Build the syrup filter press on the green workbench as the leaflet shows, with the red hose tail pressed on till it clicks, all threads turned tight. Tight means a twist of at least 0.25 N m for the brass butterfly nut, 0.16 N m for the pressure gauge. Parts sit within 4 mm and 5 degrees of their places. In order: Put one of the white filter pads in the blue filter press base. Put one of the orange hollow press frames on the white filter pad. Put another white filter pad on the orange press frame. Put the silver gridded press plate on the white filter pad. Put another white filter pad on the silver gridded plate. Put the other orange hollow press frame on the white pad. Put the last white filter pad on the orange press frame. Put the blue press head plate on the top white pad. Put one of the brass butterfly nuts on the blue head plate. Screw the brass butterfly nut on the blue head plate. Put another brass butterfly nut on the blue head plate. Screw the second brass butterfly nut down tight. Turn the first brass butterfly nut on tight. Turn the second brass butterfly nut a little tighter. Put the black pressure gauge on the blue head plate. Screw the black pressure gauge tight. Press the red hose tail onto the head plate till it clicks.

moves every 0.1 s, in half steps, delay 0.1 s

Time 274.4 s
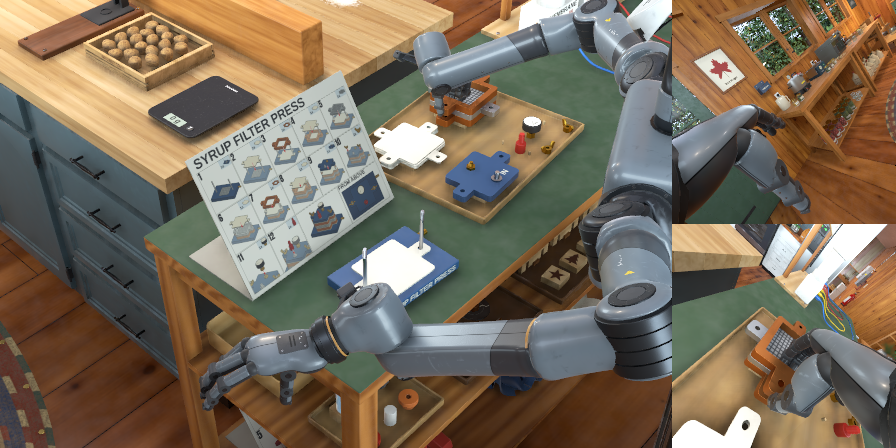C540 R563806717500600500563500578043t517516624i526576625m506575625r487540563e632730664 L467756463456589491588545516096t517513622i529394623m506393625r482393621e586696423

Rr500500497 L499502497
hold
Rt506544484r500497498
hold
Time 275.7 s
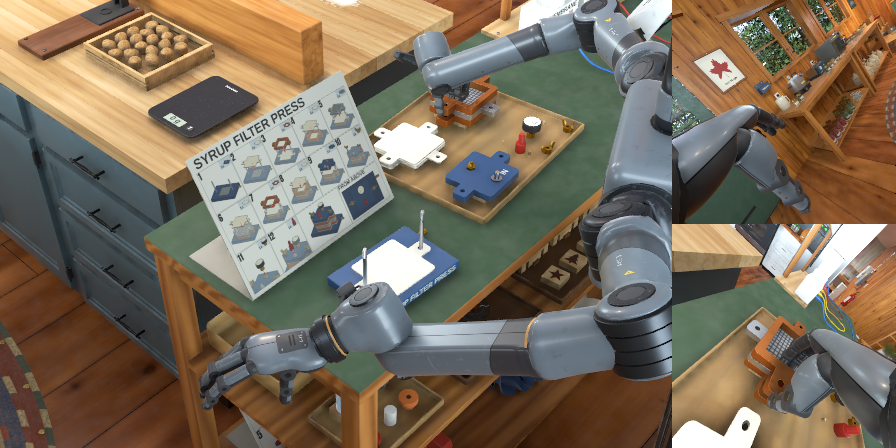C540 R563806717500600500563500578043t517515624i526575625m506575625r487538559e632730664 L467755463456589491588545516096t517513622i529394623m506393625r482393621e586697423

R501458494
R498430487500494500500
R496410475501486498500
R493408459503476499500
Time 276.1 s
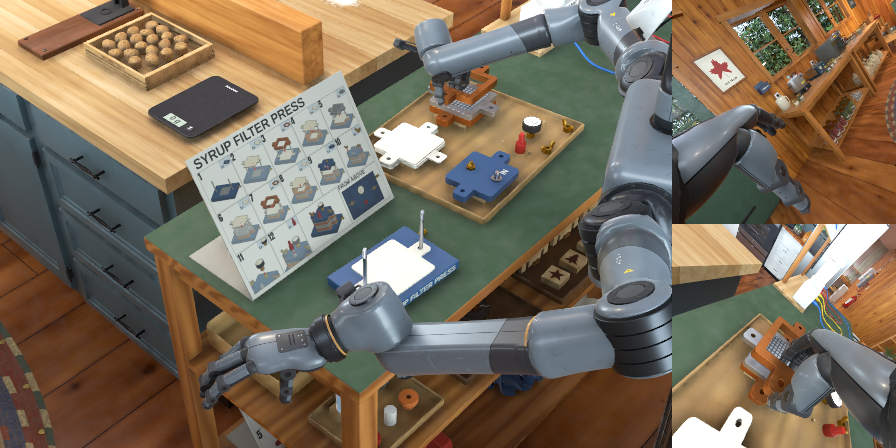C540 R562790714500600500557500582043t517516624i526575625m506575625r487538559e636724665 L467755463456589491588545516096t517513622i529394623m506393625r482393621e586696423

R488420448500468500500
R485426444500464500500
R484428443501462498500
R485434444501462498500
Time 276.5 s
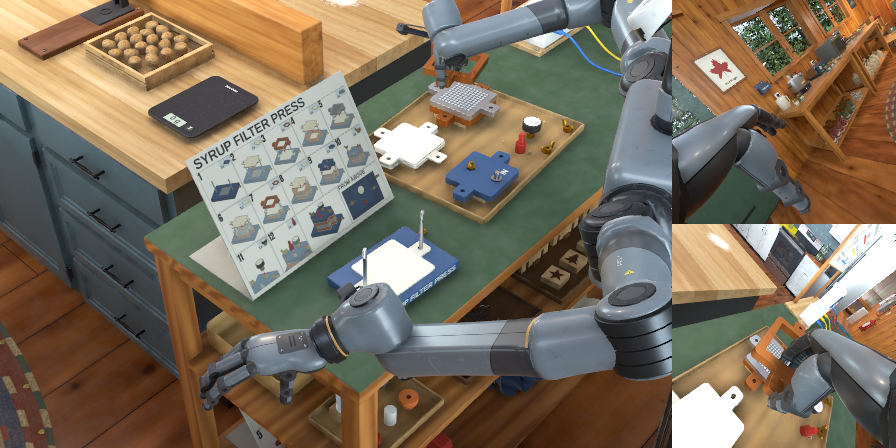C540 R559775703500600500532500595043t517516624i526575625m506575625r487538559e643716665 L467755463456589491588545516096t517513622i529394623m506393625r482393621e586696423

R484436443500462500500
R486440442500462500500
R485444444503464499500
R484452443501464498500
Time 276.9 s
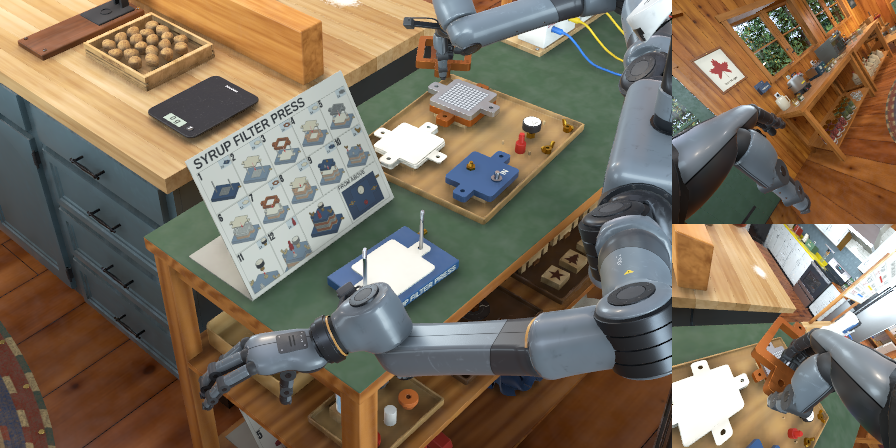C540 R556764693500600500507500600043t517516624i526575625m506575625r487538559e648710664 L467755463456589491588545516096t517513622i529394623m506393625r482393621e586697423

R484456443500462500500e506486497
R483462445502462501500e505482496
R483464445502462501500e504490497 L502504497
R484468443500462500500
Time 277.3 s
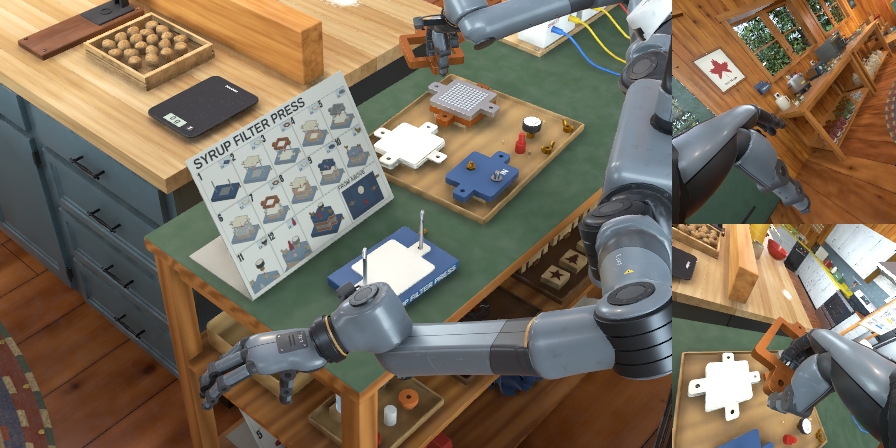C540 R552756681500600500478500598043t517516624i526575625m506575625r487538559e651705662 L467756463456589491588545516096t517513622i529394623m506393625r482393621e586696423

R484474443500464500500
R481476444502464501500
R481478444500462500500
R483480445499462502500
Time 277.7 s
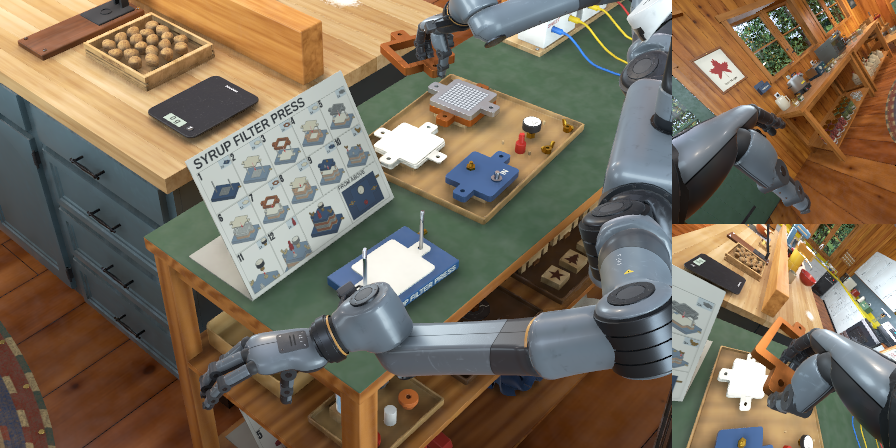C540 R547751668501600500448501585043t517516624i526575625m506575625r487538559e652704662 L467756463456589491588545516096t517513622i529394623m506393625r482393621e586696423

R483482445501462503500
R484486443502464501500 L501502494
R484488443502464501500
R481492444499462502500
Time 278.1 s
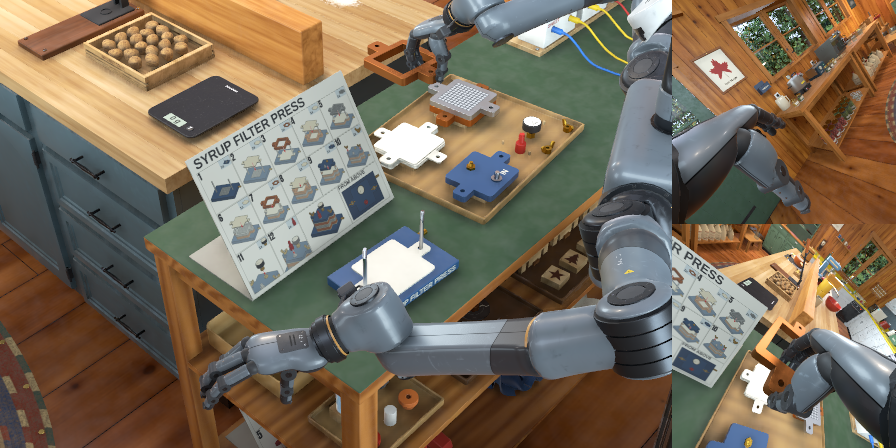C540 R544748658501600500428500569043t517516624i526575625m506575625r487538559e652703662 L467756463456589491588545516096t517513622i529394623m506393625r482393621e586696423

R481494444499462502500 L501504494
R485498444501462503500
R485500444501462503500
R487502445500464500500 L500502496
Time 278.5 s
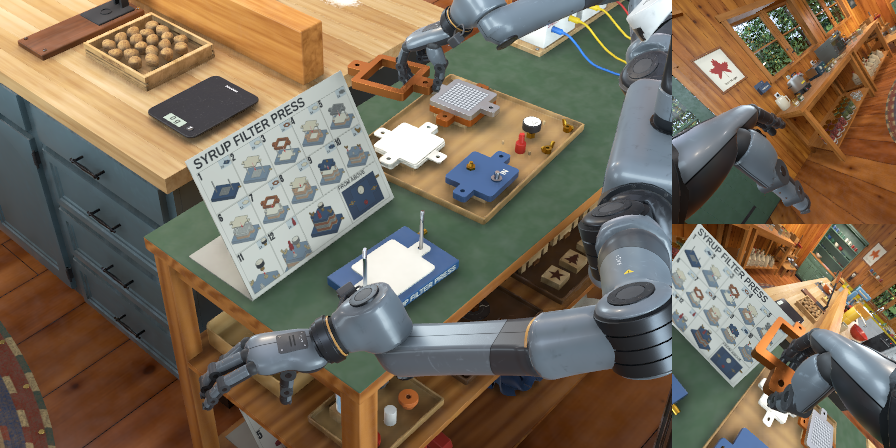C540 R540748645501600500409500542043t517516624i526575625m506575625r487538559e650704662 L467756463456589491588545516096t517513622i529394623m506393625r482393621e586696423

R486504442500464500500 L501502494
R486508442499462502500
R486512442501462503500
R488516443501462503500
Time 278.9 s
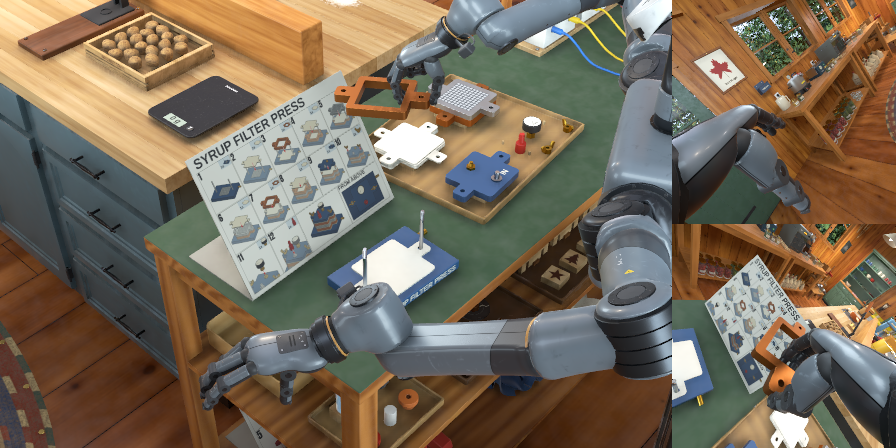C540 R537750635501600501402501518043t517516624i526575625m506575625r487538559e646707663 L467755463456589491588545516096t517513622i529394623m506393625r482393621e587696423

R488520443499462502500e485510503 L500504496
R490524444499464502500 L499504497
R493528443499464502500
R494536442499462502500
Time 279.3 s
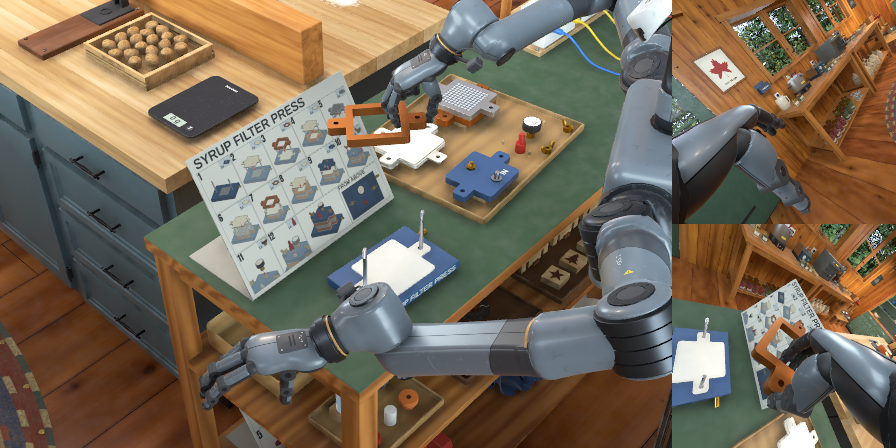C540 R535756624501600501401501489043t517516624i526575625m506575625r487538559e641710664 L467756463456589491588545516096t517513622i529394623m506393625r482393621e586696423

R491540442499462502500
R493544443499462502500
R492546441499462502500 L501504494
R494548442499464502500
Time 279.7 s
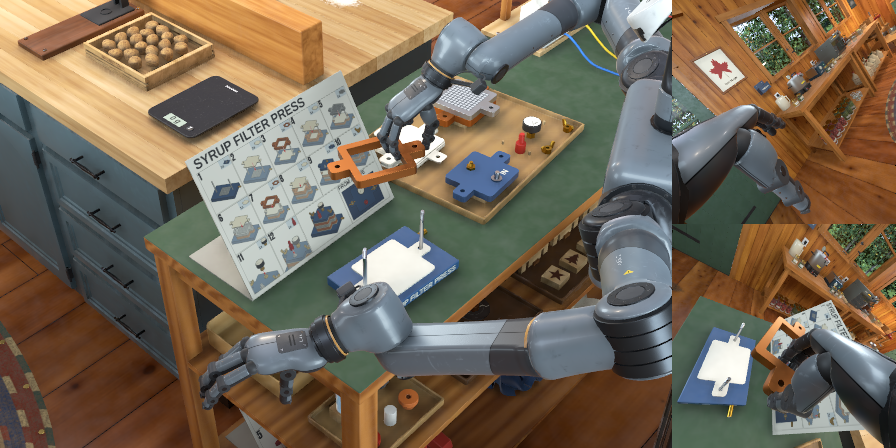C540 R532767611501600501410501457043t517516624i526575625m506575625r487538559e633717665 L467756463456589491588545516096t517513622i529394623m506393625r482393621e586696423

R494552442499464502500
R496550445499464502500
R497548448499466502500
R497536460499476502500 L502502497
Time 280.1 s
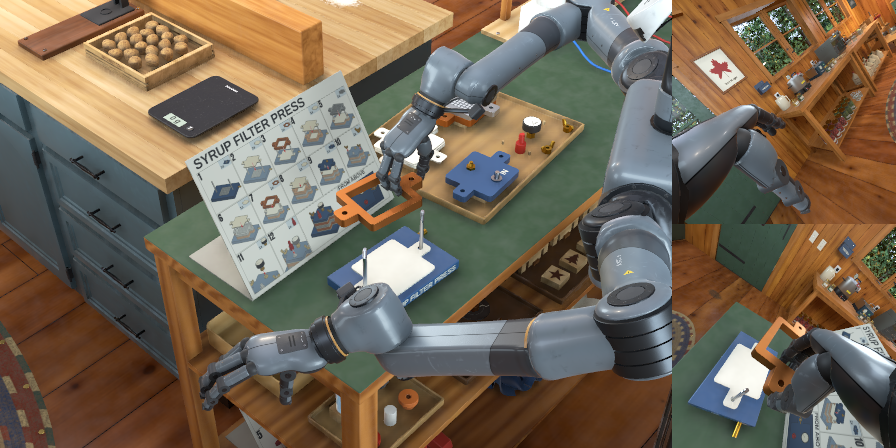C540 R531778600501600501424501436043t517516624i526575625m506575625r487538559e624725663 L467756463456589491588545516096t517513622i529394623m506393625r482393621e586696423

R499522472499486502500
R503510483499492502500
hold
R503498495
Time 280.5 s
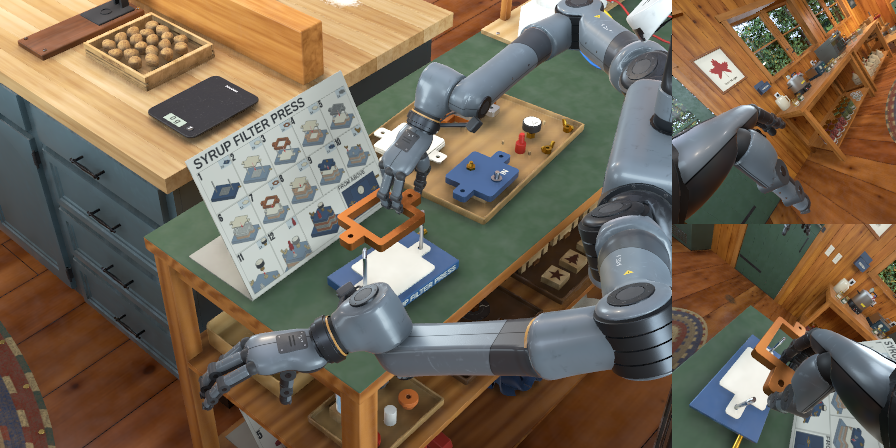C540 R531780598500600501427501432043t517516624i526575625m506575625r487538559e622728663 L467756463456589491588545516096t517513622i529394623m506393625r482393621e586696423

Re516492504
Le474514502
hold
L501502494
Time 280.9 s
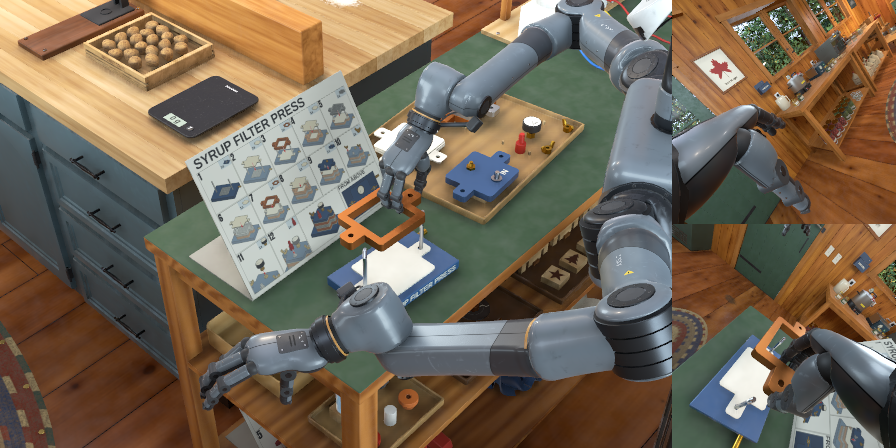C540 R531780598500600501427501432043t517516624i526575625m506575625r487538559e622728663 L467756463456589491588545516096t517513622i529394623m506393625r482393621e586697423

R503498495
R512506495496500503500
R522512498495500504500
R530516500497500505500
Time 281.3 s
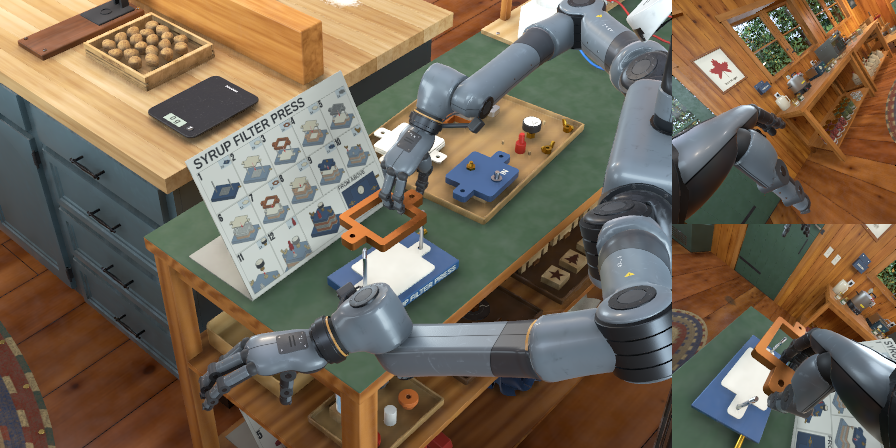C540 R533782599499600499427499432043t517516624i526575625m506575625r487538559e625728663 L467756463456589491588545516096t517513622i529394623m506393625r482393621e587697423

R531518501497498505500 L501502498
R523518499
R511516497499500502500e515490502 L500504496
R502510492 L499504493
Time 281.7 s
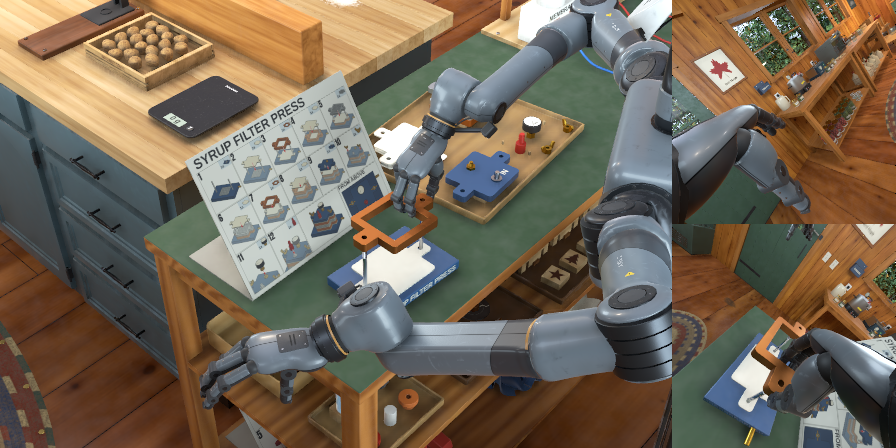C540 R537786600497600498427496432043t517516624i526575625m506575625r487538559e630727664 L467756463456589491588545516096t517513622i529394623m506393625r482393621e586698423

R500502491
hold
hold
hold
